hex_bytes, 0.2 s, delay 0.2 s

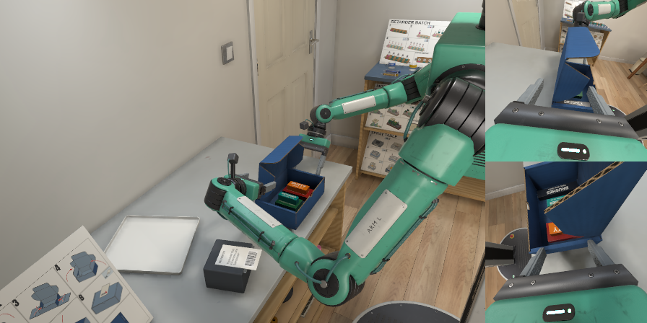R 179 752 1170, -33 80 -50, -83 1 56, 86. L 2 665 980, 52 35 78, 83 2 -56, 89. Base. Camera 1649, -4 52 86, 100 7 0

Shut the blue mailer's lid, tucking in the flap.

8008008008008008003948D47FE94B802812803187800800800
